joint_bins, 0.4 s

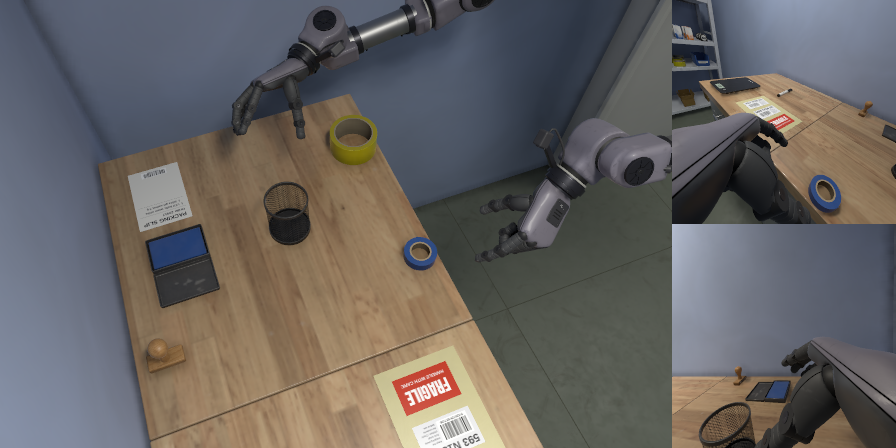R joints 9 4 70 -99 32 142, 591 -109 160, 34 71 -62, 93 -13 36, 96, tips 15 -10 123, 26 103 125, 5 104 125, -16 104 122, -39 100 104. L joints -41 10 131 161 44 -85, 311 209 117, 57 -37 -74, -48 -87 7, 56, tips 15 2 125, 25 -94 126, 5 -44 74, -11 -40 66, -27 -37 59. Torso joints 644. Camera 719 578 925, -18 -50 -85, -94 35 -1

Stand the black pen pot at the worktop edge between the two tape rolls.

158 123 108 59 172 186 255 128 128 128 128 128 128 128 128 128 128 128 128 128 128 128 128 128 128 128 128 128 149 128 128 128 128 128 128 128 128 128 128 128 128 128 128 128 128
